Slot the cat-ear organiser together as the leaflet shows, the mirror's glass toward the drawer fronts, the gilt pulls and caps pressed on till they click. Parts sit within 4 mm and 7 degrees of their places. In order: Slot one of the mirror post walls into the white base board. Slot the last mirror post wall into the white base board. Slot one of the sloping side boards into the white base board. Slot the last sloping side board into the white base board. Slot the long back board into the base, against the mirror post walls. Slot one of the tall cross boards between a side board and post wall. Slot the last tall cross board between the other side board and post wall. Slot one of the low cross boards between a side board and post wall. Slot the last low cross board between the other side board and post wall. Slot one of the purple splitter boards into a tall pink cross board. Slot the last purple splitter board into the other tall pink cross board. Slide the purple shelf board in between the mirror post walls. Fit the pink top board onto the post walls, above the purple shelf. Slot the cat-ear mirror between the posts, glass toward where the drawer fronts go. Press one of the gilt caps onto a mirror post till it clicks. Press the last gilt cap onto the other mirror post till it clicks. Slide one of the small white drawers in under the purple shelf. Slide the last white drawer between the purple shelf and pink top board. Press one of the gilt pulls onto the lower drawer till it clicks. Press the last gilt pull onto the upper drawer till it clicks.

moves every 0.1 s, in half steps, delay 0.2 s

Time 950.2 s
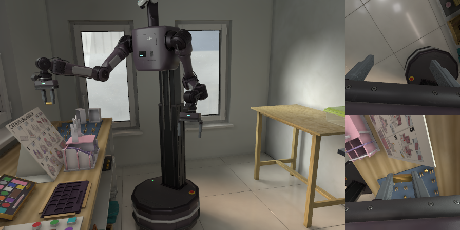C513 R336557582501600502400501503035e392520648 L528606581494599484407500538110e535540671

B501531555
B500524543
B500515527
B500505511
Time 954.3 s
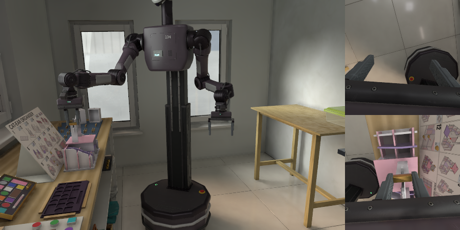C513 R376575546500600501402500482035e416525626 L564606584497599483402500517110e549540674

R502518504
R502522504
R502524504
R500526506
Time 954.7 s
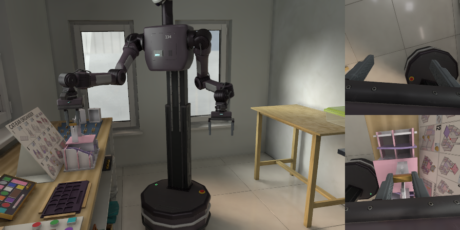C513 R376575545499600500402499482035e416524626 L564606584497599483402500517110e549540673

hold
hold
R499514504
R499504501500500500510
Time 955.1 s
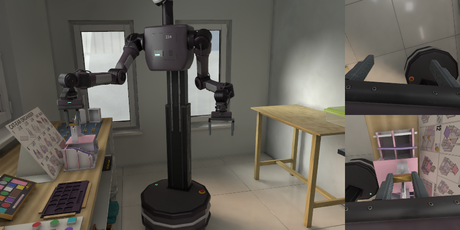C513 R376576545499600501402500482035e416524625 L564606584497599483402500517110e549540673

R499502501
hold
hold
hold
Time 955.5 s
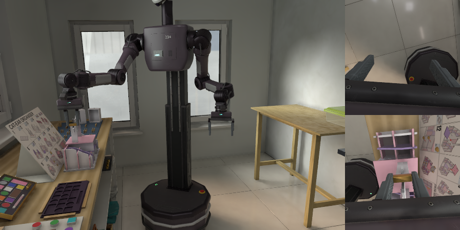C513 R376576545500600501402500482035e416524626 L564606584497599483401500517110e549540673

R500498503
R501494501
R501480501
R500464503
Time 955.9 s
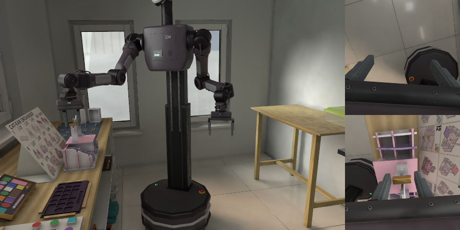C513 R376576545500600501402500482045e416524626 L564606584497599483402500517110e549540674

R500446503
R500440503
R500446503
R500458503
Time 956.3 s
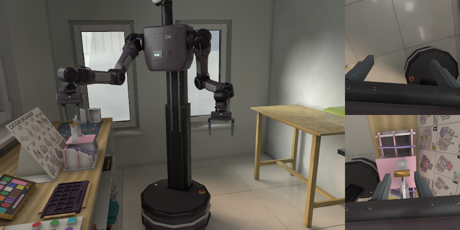C513 R376566545499600500402499482045e414524626 L564606584497599483402500517110e549540674

R500476503
hold
R501500501
hold
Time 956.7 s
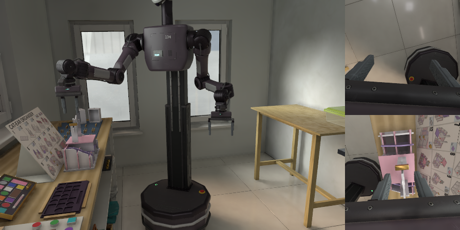C513 R376560545499600501402499482045e414523625 L564606584497599483402500517110e549540674

hold
B497496497
B491488492
B485479486
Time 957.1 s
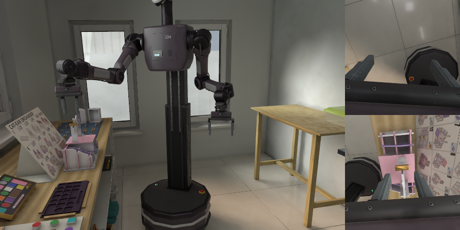C513 R375560545499600501402499482045e413523626 L564606584497599483402500518110e549540674

B480472481
B474465476
B469458472
B466454469
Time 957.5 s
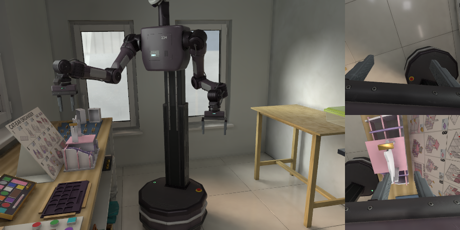C513 R360560565499600501401499488045e403523643 L550606593496599484403500523110e541539684

B463451467
B461448465
B460447463
R499498504 B460447463
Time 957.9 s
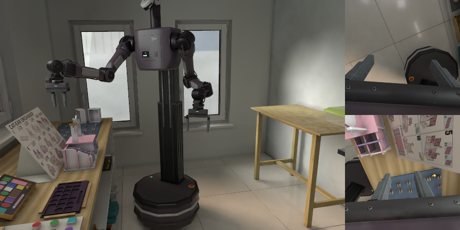C513 R336560602499600501400499498045e386523675 L528606611494599484405500533110e527540702

B461449465
B463451467
B467456470
B471461473
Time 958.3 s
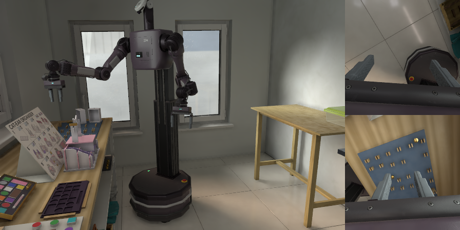C513 R313560645500600501400500509045e371523712 L505606633493599484410500543110e515540722

B475467477
B481474482
B487481488
B493489493
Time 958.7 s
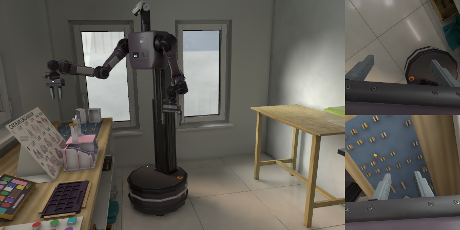C513 R302560674500600500401500516045e364522736 L492606648492599485413500549110e508540736

hold
hold
hold
hold
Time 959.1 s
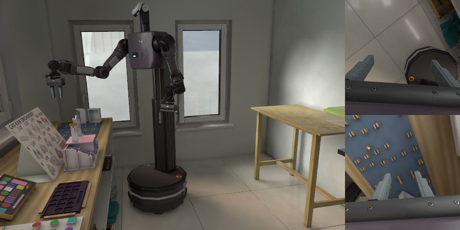C513 R300560678500600501401500517045e363522740 L490606650492599485414500550110e507540739

hold
hold
hold
hold
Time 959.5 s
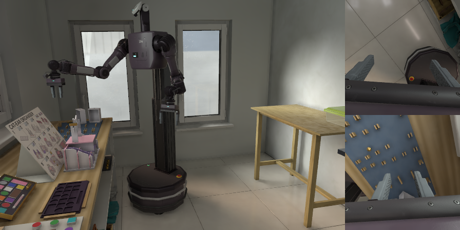C513 R300560678500600501401500517045e363523740 L490606650492599485414500550110e507540739

hold
hold
R498510519500494500500
R493522538500486500500
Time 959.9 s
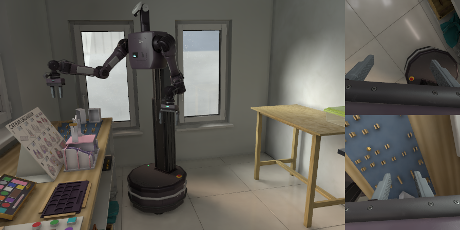C513 R300560678500600501401500517045e363523740 L490606650492599485414500550110e507540739

R488536558500480500500
R485544572498474499500
R483550580500470500500
R483552582500470500500
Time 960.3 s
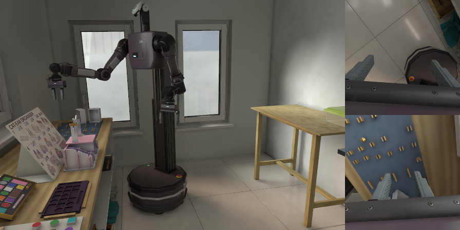C513 R298568689500600500400500502045e365529747 L490606650492599485414500550110e507540739

R483554582500470500500
R482552584500470500500
R483550582500470500500
R483552582500470500500
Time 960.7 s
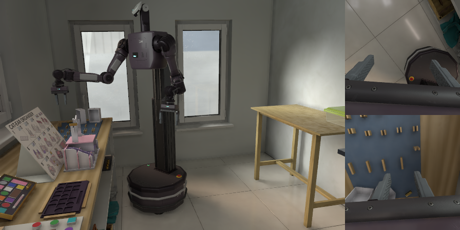C513 R293580707500600500402500479045e369535756 L490606650492599485413500550110e507540739

R483554582500470500500
R484554584500470500500
R485552583500470500500
R483550582500470500500
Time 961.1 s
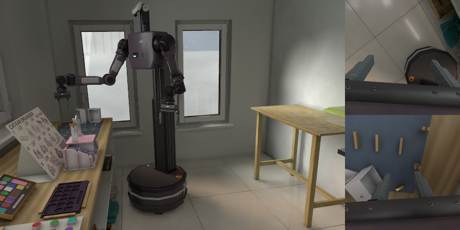C513 R289592725500600500410500457045e371539764 L490606650492599485414500550110e507540739

R483550582499470502500
R483552580499470502500
R486556568500474500500
R489556556500480500500
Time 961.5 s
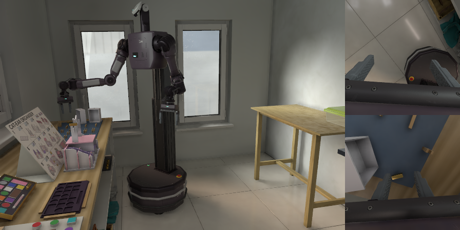C513 R285604743500600500422500437045e370540771 L490606650492599485414500550110e507540739

R495546533500488500500
R500532511
R503518499
R503510499
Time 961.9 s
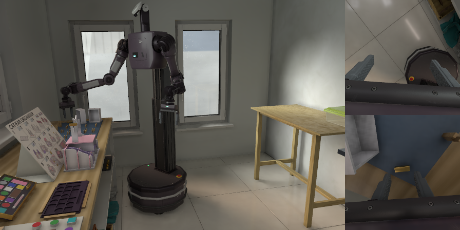C513 R283614751501600500429500430045e367538775 L490606650492599485413500550110e507540739

R502504501
hold
hold
hold
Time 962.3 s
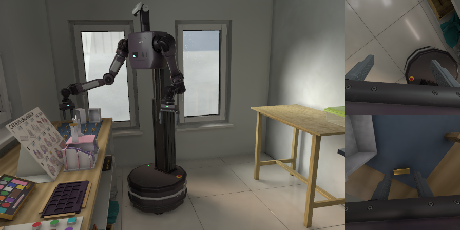C513 R283616751500600500429500430045e366538775 L490606650492599485414500550110e507540739

hold
R504498500
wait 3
R503508499499498502500
R504520500499494502500
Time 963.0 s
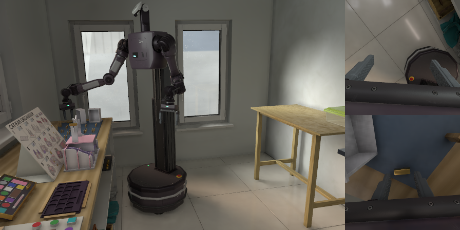C513 R283616751500600500429500430045e366538775 L490606650492599485414500550110e507540739

R504524500500496500500
R502520501
R502518501
R502516501
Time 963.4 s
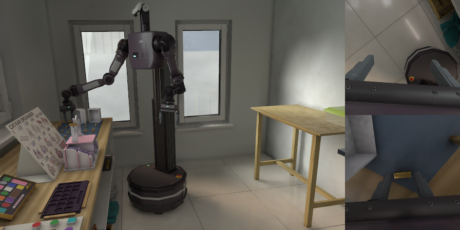C513 R284620750500600500431500428045e366538776 L490606650492599485414500550110e507540739

R502508501
hold
hold
R504498502500500500460
